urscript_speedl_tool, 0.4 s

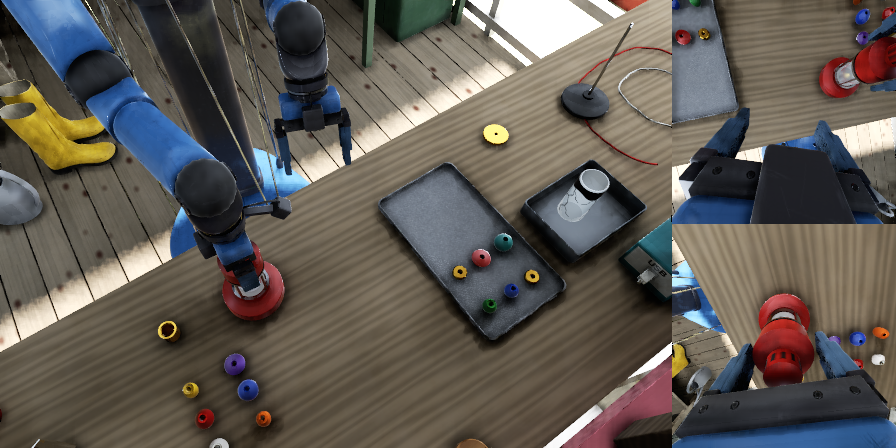R -176 728 338, 0 100 1, 45 1 -89, 83. L -47 678 506, 8 91 -41, -98 -1 -20, 94. Base. Camera 878, -2 87 49, 100 2 0

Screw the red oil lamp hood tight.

speedl(in_tool([0.001, -0.001, -0.001, 0.00, 0.00, -2.07]), a=5) # right
rq_move(29) # right
speedl(in_tool([0.000, 0.000, 0.000, 0.00, 0.00, 0.00]), a=5) # left
rq_move(1) # left
set_base([0.000, 0.000, 0.000])
